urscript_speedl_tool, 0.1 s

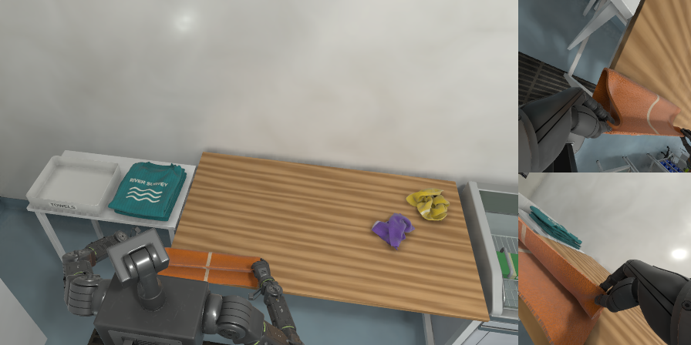R 30 1591 965, -23 81 53, -20 -58 79, 0, tips 13 33 105, 19 44 106, 2 37 105, -10 38 102, -23 73 92. L -365 1599 1007, 93 8 -36, -5 -94 -33, 0, tips 10 -36 104, 18 -40 105, 6 -44 107, -11 -38 102, -24 -40 92. Base. Camera 1651, 2 72 69, 100 -3 0

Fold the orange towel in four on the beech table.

speedl(in_tool([0.005, -0.056, 0.010, -0.23, -0.01, -0.01]), a=5) # right
rq_move(255) # right
set_thumb([0.000, 0.000, 0.000]) # right
set_index([0.000, 0.000, 0.000]) # right
set_middle([0.000, 0.000, 0.000]) # right
set_ring([0.000, 0.000, 0.000]) # right
set_little([0.000, 0.000, 0.000]) # right
speedl(in_tool([-0.054, -0.027, 0.016, -0.07, 0.06, -0.19]), a=5) # left
rq_move(255) # left
set_thumb([0.000, 0.000, 0.000]) # left
set_index([0.000, 0.000, 0.000]) # left
set_middle([0.000, 0.000, 0.000]) # left
set_ring([0.000, 0.000, 0.000]) # left
set_little([0.000, 0.000, 0.000]) # left
set_base([0.000, 0.000, 0.00])
